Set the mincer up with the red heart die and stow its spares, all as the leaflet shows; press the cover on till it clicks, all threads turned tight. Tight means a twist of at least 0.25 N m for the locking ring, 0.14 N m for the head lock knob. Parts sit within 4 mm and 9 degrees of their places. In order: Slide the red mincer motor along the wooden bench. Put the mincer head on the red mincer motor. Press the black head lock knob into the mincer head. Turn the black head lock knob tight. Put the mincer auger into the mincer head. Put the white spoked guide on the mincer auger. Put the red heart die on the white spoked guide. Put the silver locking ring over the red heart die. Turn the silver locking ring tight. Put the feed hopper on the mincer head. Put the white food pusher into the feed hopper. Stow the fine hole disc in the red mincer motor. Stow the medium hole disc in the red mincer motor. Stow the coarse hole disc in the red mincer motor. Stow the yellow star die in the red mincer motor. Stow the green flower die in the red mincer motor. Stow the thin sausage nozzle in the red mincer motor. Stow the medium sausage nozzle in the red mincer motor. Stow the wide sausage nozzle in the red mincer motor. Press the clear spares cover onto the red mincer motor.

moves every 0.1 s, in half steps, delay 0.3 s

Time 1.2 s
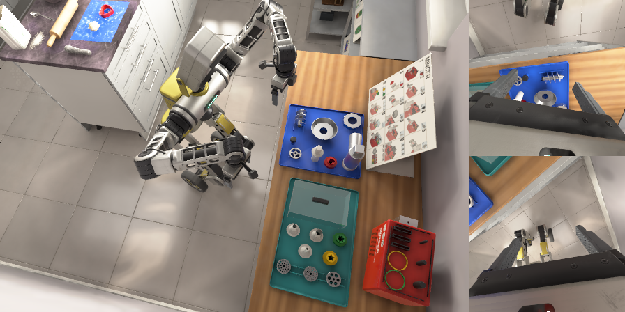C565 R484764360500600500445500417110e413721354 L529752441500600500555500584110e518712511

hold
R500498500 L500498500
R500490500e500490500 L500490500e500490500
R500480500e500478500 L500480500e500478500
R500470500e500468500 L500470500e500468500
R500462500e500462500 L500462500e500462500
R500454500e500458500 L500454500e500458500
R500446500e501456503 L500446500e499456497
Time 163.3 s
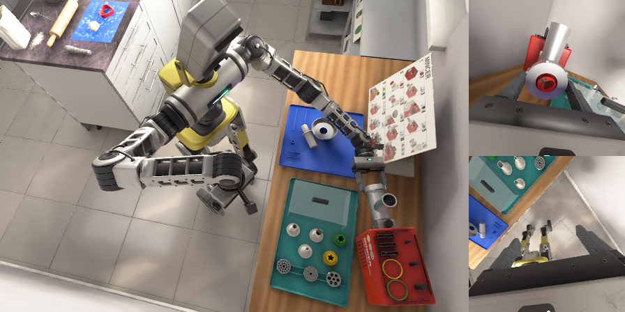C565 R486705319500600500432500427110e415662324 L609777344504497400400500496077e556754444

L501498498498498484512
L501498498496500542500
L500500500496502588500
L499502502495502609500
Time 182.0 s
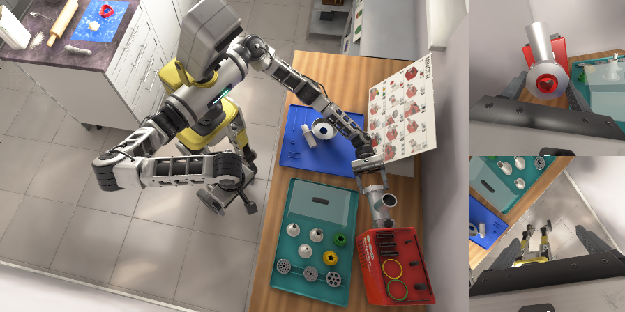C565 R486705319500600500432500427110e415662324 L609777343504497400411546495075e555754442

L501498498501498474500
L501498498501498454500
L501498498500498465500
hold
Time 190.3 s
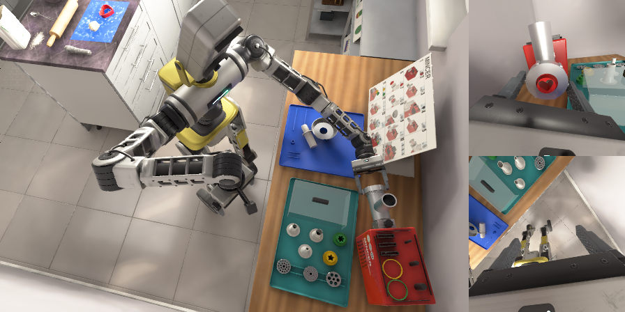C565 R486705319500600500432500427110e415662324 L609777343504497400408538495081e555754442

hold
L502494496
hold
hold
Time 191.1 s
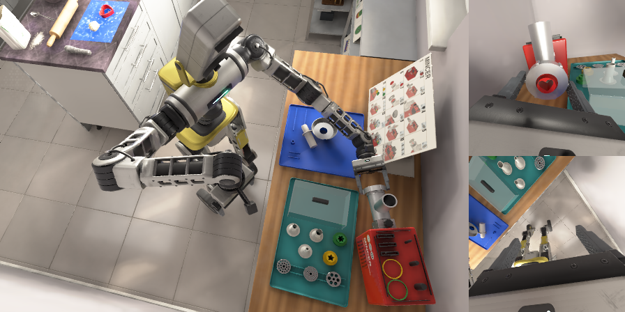C565 R486705319500600500432500427110e415662324 L609776343504498400408538496081e556753442

hold
hold
L497502531
L497502565503500503495
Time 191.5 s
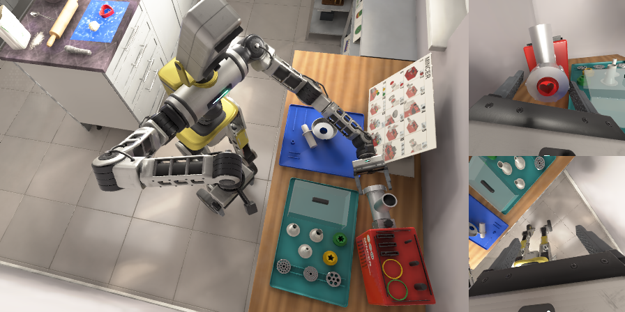C565 R486705318500600500432500427110e415662324 L609776342504497400408538495089e556753442

L498502587514496513500
L491502588525494522483
L484506594536494532500e533438633
L482506599545494537486e540396621
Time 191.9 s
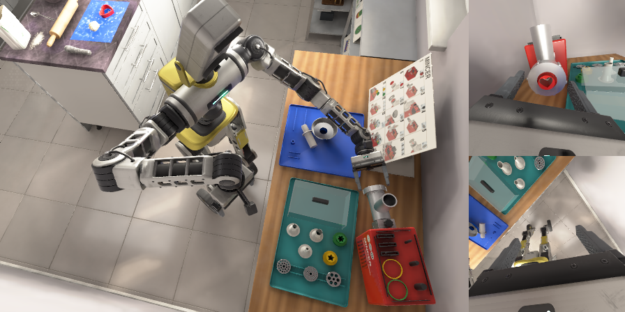C565 R486705318500600500432500427110e415662324 L609776347505498400408538495087e556756451

L481508606549492542500
L481510607550490544487
L481510606550490544500
L480510603552490545487
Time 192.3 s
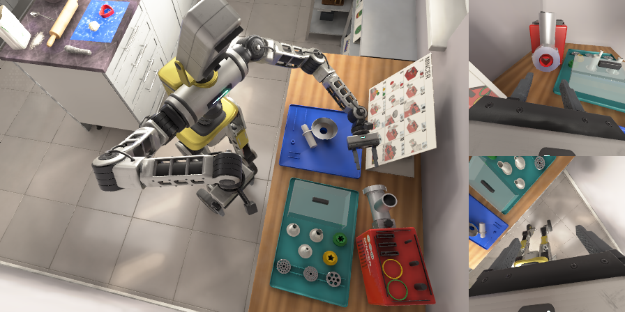C565 R486705319500600500432500427110e415662324 L607777366507521402402521497054e563744479

L479510602553490543500
L479510600553490543493
L476510599553490543500
L474510598553490543500
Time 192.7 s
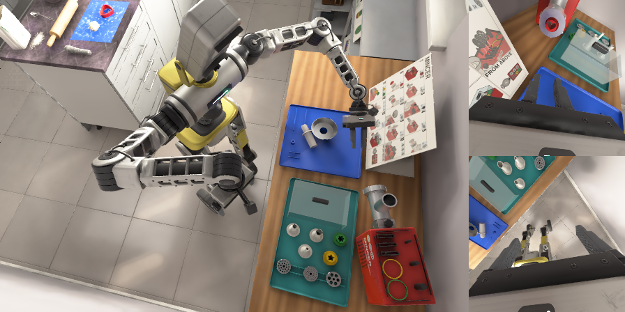C565 R486705319500600500432500427110e415662324 L603779389502556417401491492027e565721493

L471512594553490543500
L471516590551492543500
L471520570541494536500
L476522544528496526500
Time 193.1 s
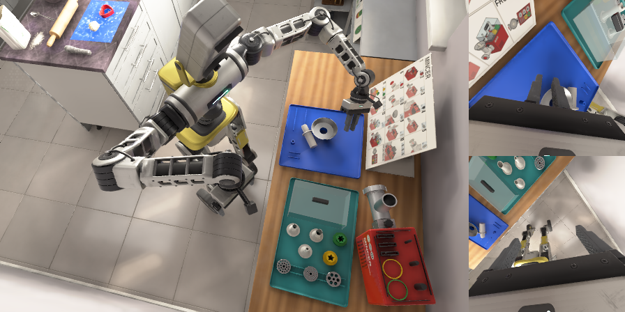C565 R486705319500600500432500427110e415662324 L596782414482583447411463472020e564715497

L484518521518498514500
L492510508508500506500
hold
hold
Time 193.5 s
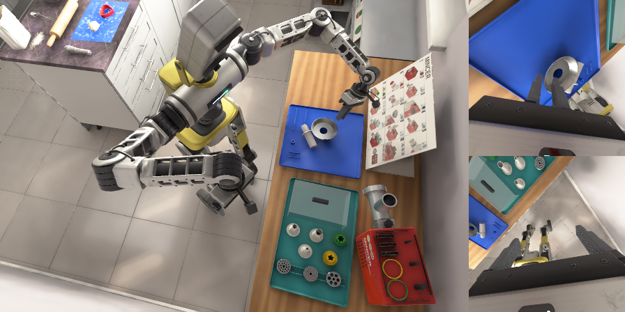C565 R486705319500600500432500427110e415662324 L590786429462588471425453454020e565715495

hold
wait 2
L492516494
L484534491
L483536490
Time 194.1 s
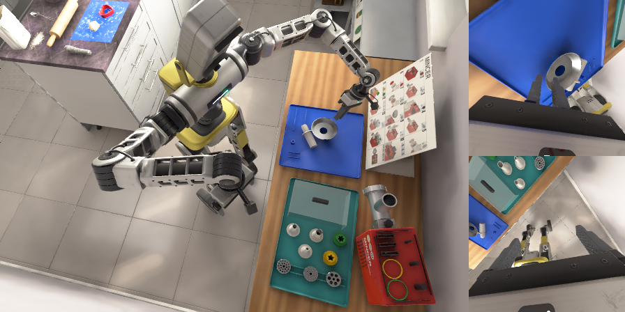C565 R486705319500600500432500427110e415662324 L589787430460588475426453453020e565716494

L486530492
L490522493
L493516497
hold
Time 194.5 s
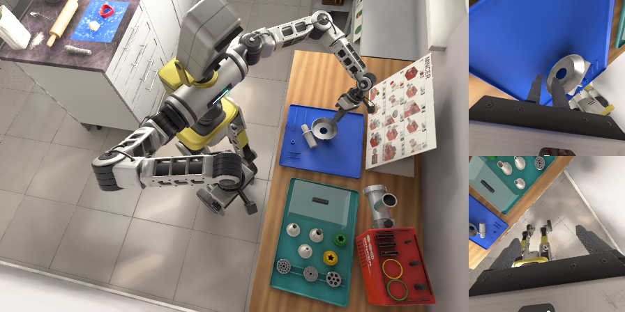C565 R486705319500600500432500427110e415662324 L587793429460588475426453453020e565717494

L500502500
L500500500500500500480
hold
hold
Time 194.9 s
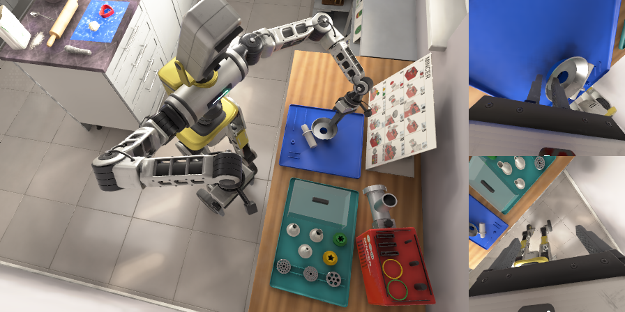C565 R486705319500600500432500427110e415662324 L585796428460588475426453453020e566718493

L500500500
hold
hold
L501472498
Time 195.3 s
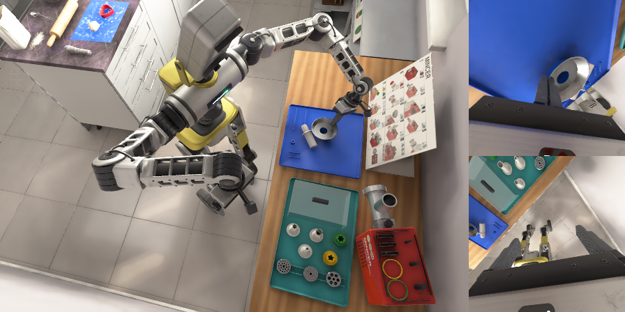C565 R486705319500600500432500427110e415662324 L585796428460588475426453453002e566718493

L501442492500498500500e497474512
L507422470500488500500
L511416446500478500500
L516418426500470500500
L518424416500466500500
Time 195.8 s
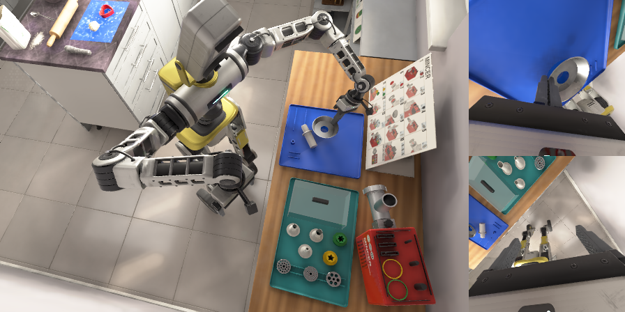C565 R486705319500600500432500427110e415662324 L586790427461588474426453452002e565716494

L518428410499464502500
L521432409499462502500
L521438409500460500500
L521440409498460499500
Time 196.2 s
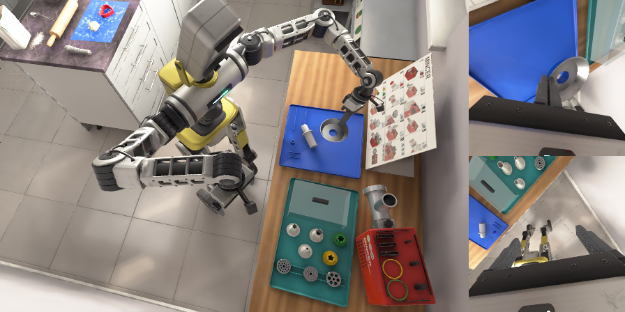C565 R486705319500600500432500427110e415662324 L589773413467589467437453438002e567712490

L521444409498462499500
L520446410500462500500
L520450410500462500500e507468431
L520452410498460499500e503468429
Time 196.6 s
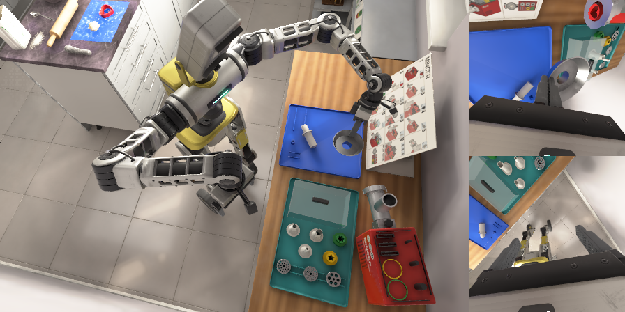C565 R486705319500600500432500427110e415662324 L593759393478588459458453422002e571708479

L521454409498460499500e497468422
L520458410500462500500
L522460411500462500500
L522466411498462499500
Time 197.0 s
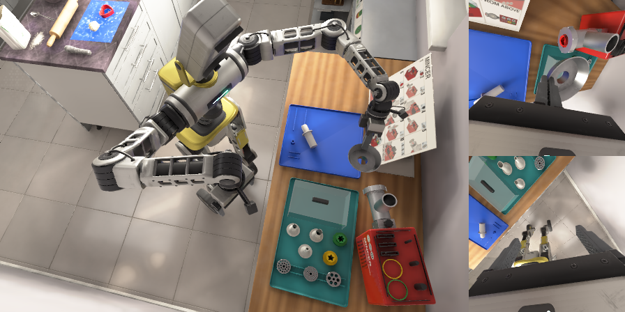C565 R486705319500600500432500427110e415662324 L598748373490588454482453413002e572702463

L521474413498462499500
L518484420498464499500
L515502441501474498500
L510516463501484498500
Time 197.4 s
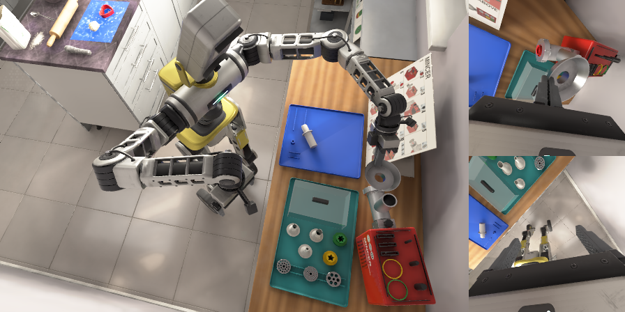C565 R486705319500600500432500427110e415662324 L602740353503588453508453412002e569696444

L506516483498492499500
L502506495498496499500
L503502499
hold
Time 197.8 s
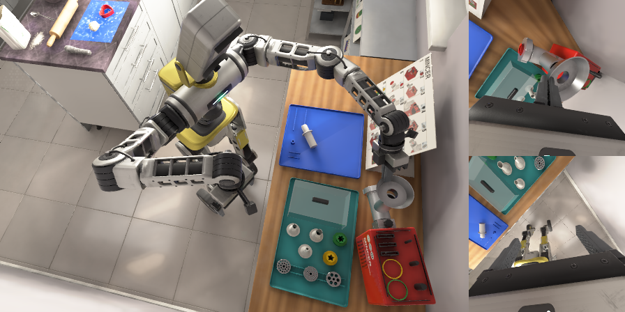C565 R486705318500600500432500427110e415662324 L605739340513589455525454415002e563696427

L500500500
hold
hold
hold
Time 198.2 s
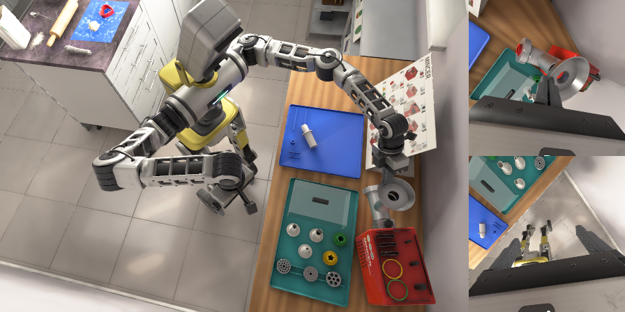C565 R486705319500600500432500427110e415662324 L606740339514588455527453416002e563697427

L502508501492500503500
L502516501483500503500
L503518503480500504500
L503514503483500503500
L502512501490500502500
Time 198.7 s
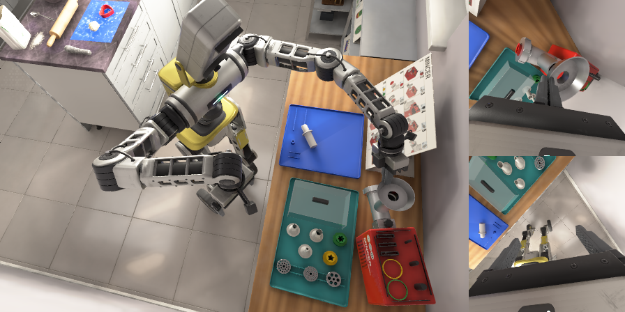C565 R486705318500600500432500427110e415662324 L606740339514588454527452416002e564697428

L500512500
L499508502
L501504503503500499500
L502502501510500498500
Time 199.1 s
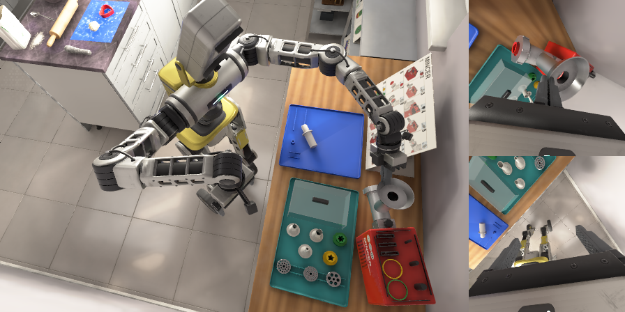C565 R486705319500600500432500427110e415662324 L606744340512582444528443423002e567701435

L501500498517498497500
L499500497517498497500
L499498497514500498500
L501498498508500497500
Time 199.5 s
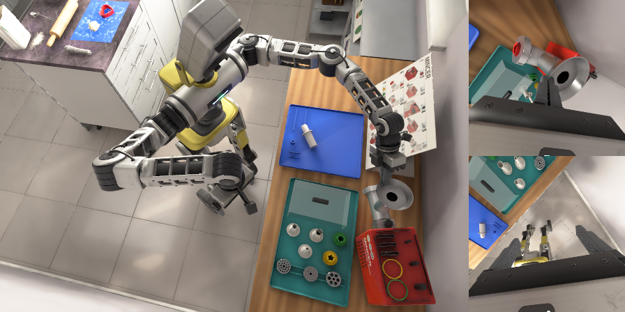C565 R486705319500600500432500427110e415662324 L606745340512583446528445421002e567701433

hold
hold
L500508500
L500516500
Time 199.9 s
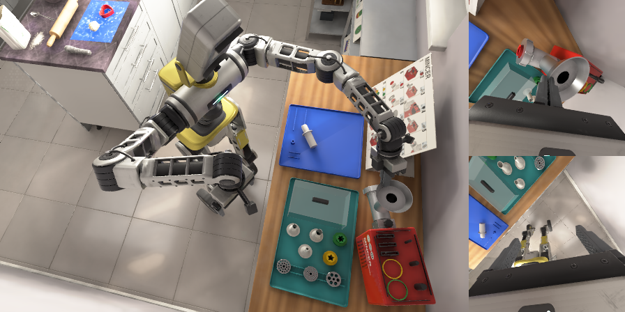C565 R486705318500600500432500427110e415662324 L606745339514588455527453416002e563699427

L500518500
L501514498
hold
hold
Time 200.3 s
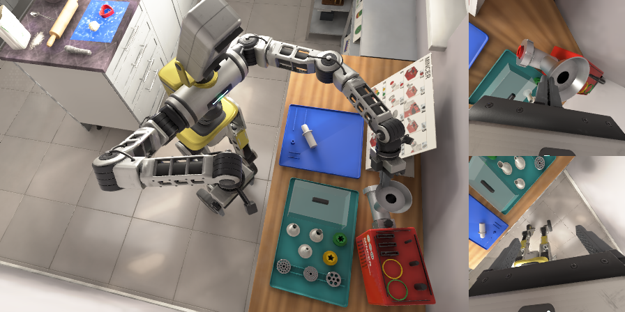C565 R486705319500600500432500427110e415662324 L606747339514588455527453416002e564700427

hold
hold
hold
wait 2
L500498500500500500516
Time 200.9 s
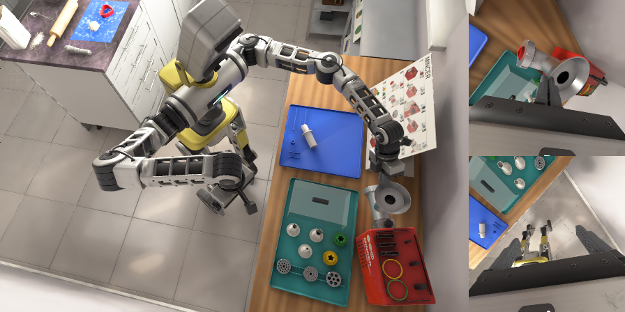C565 R486705318500600500432500427110e415662324 L606749339514588455527453416002e564701427

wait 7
L500502500
hold
hold
hold
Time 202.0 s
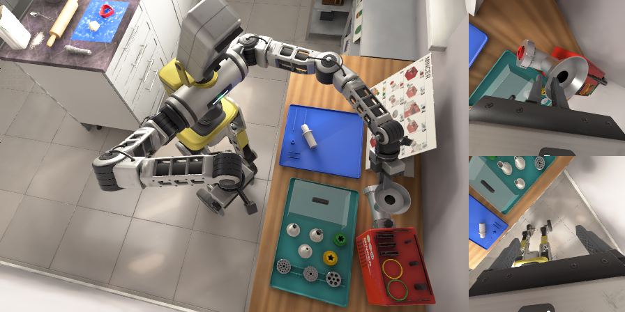C565 R486705319500600500432500427110e415662324 L606749339514588455527453416018e564701427

L495480511
L493458521500502500500
L491448529502514496500
L487456534504528491505
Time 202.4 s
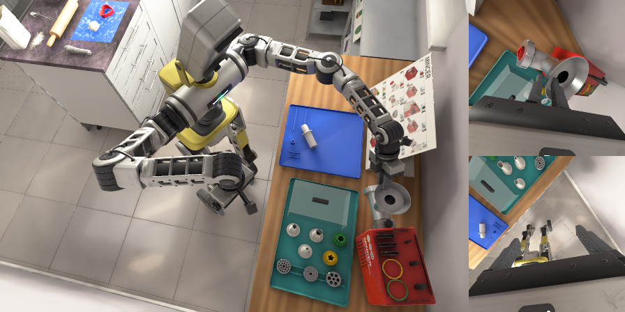C565 R486705318500600500432500427110e415662324 L606749339514588455527453416018e564701427

L478486545507544485500
L468518558508558482505
L463538569506564481500
L459544572504566480505
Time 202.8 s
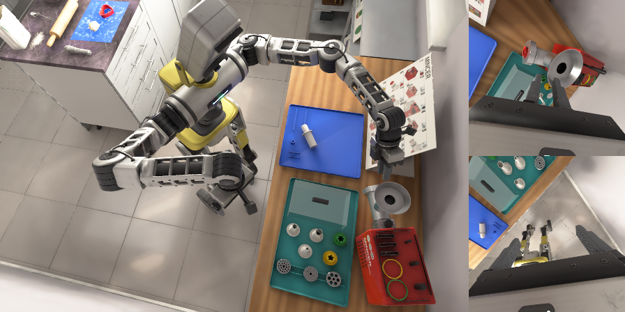C565 R486705318500600500432500427110e415662324 L604739345512588454512453412023e566696434

L454548574503564477500
L451548576502564477504
L449548580498560475500e501520595
L448550582495556476504e494520596
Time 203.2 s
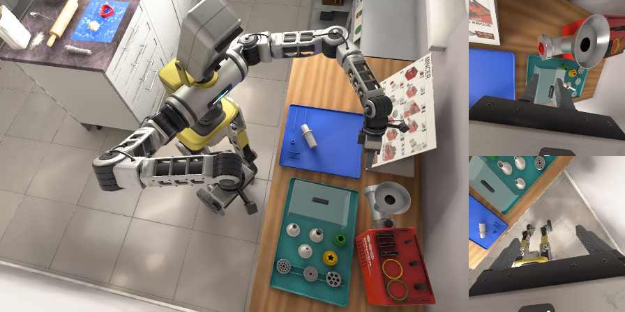C565 R486705319500600500432500427110e415662324 L596746358505589455469458415033e571698452

L445550583495552476500
L445548583494546475503
L447546584493538477500
L447546584494530480500
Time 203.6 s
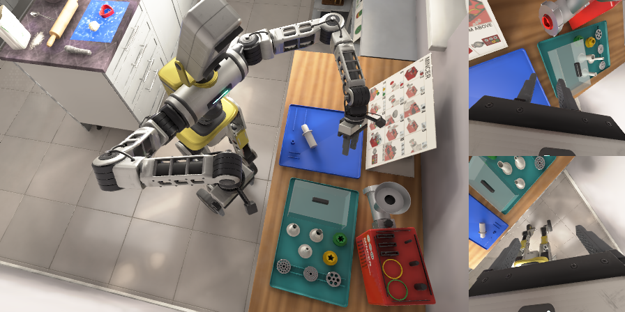C565 R486705319500600500432500427110e415662324 L584757378501588452425469442041e572703473

L449546585495524482500
L449546585496516485500
L452546584496508489500
L452548584496502494500
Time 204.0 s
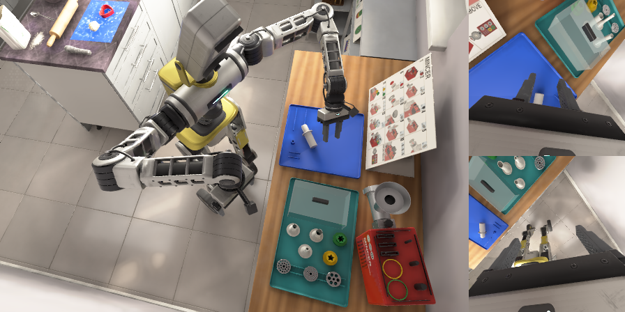C565 R486705319500600500432500427110e415662324 L573767396502585447408481466044e566708494

L453552582500494500500
L456552574503490503500
L465546554503490508500
L475536532502492510500e477502516
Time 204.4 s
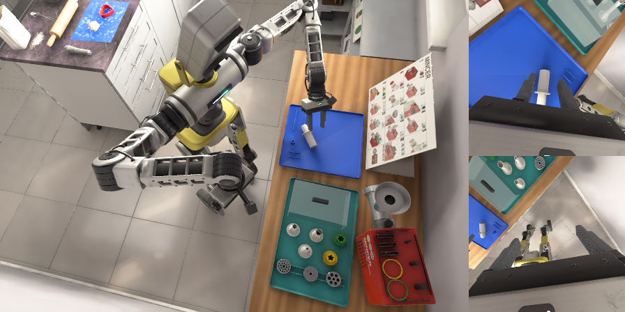C565 R486705319500600500432500427110e415662324 L563776412506583444405487472044e553712512

L485520515
L496508505
L499502502
hold
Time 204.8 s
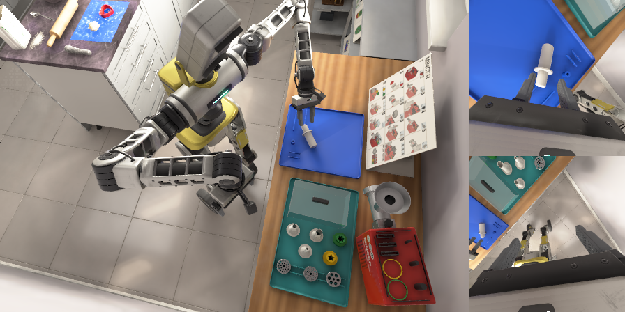C565 R486705319500600500432500427110e415662324 L555786425506584446408484465044e544711520

hold
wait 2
L502522501501500498500
L502542501500500496500
L499544502
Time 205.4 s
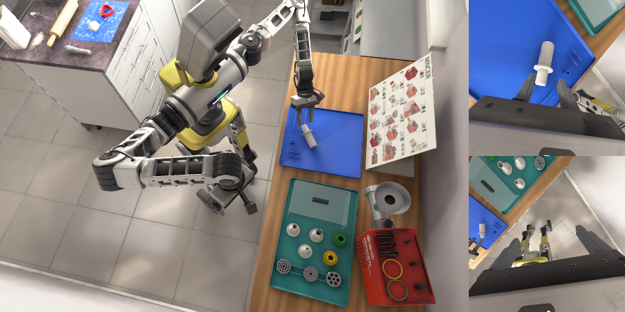C565 R486705319500600500432500427110e415662324 L555787425505584446408483465044e544712521

L497536501499500497500
L497528501
L500520500
L500510500
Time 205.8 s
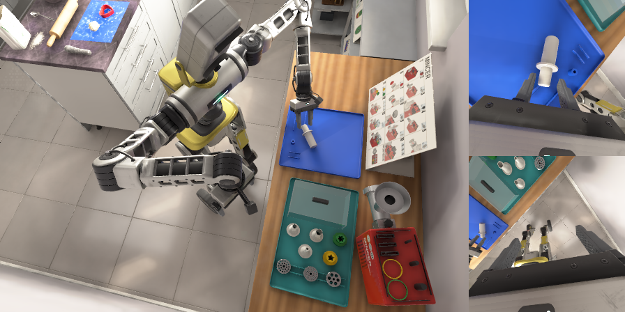C565 R486705318500600500432500427110e415662324 L555794425507584446408485465044e547712518

hold
hold
L500500500500500500460
L500500500500500500460
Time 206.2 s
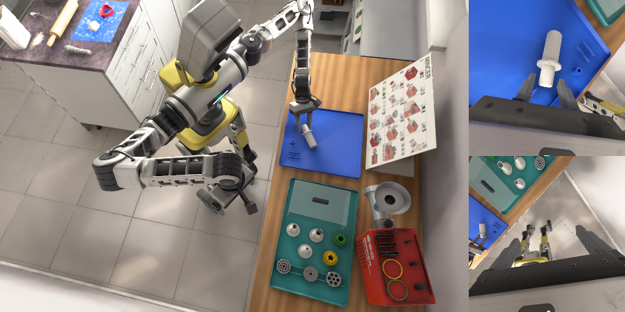C565 R486705318500600500432500427110e415662324 L555798425508583445407485465044e549713516

L500500500500500500474
hold
hold
hold
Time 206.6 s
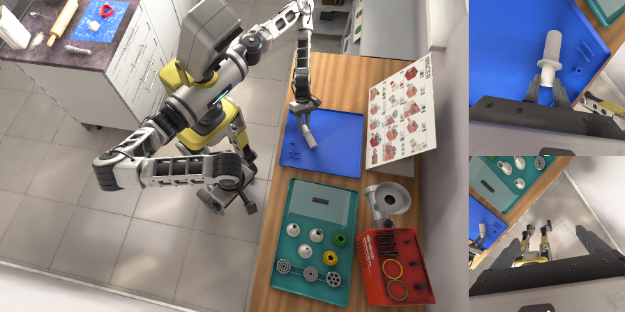C565 R486705319500600500432500427110e415662324 L555798425508583445407485465024e549713516

L503474499503502499500
L506446492504506495500
L515430472508516488500
L526424452513526480500
L532422442520534476500
L537422438521538472500
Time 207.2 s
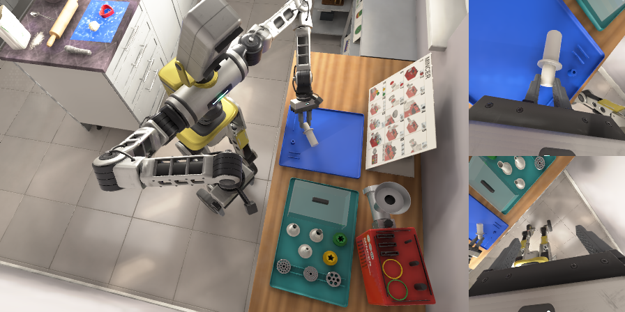C565 R486705319500600500432500427110e415662324 L555791424508585447406489468024e547712518

L538424434522540470500
L539426432522540470500e556474413
L541428433522540470500e550462408
L542428431522540470500e542462411
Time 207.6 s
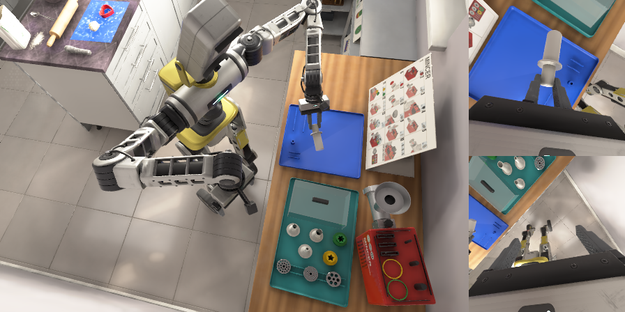C565 R486705319500600500432500427110e415662324 L563774412512590457401510493024e557712508

L542430431523540469500e533462407
L543430429521542468500
L543432427521542468500
L544432426523542469500
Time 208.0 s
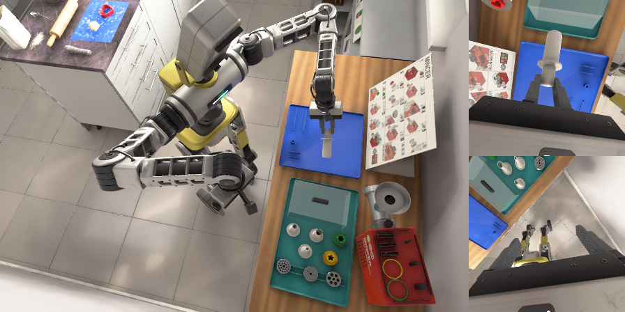C565 R486705319500600500432500427110e415662324 L572758397521592468408530527024e568705489

L544432426524544467500
L544432426524544467500
L545434424524544467500
L546436422524546467500e480460421
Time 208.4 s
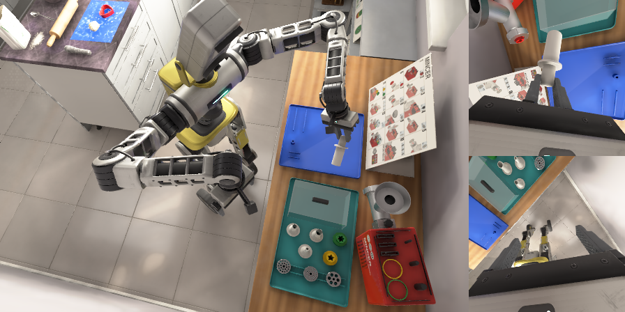C565 R486705319500600500432500427110e415662324 L580745383532591475427541556024e571696468

L547438420524546465500
L547440418524548465500
L549444415525548463500
L552446414525548463500
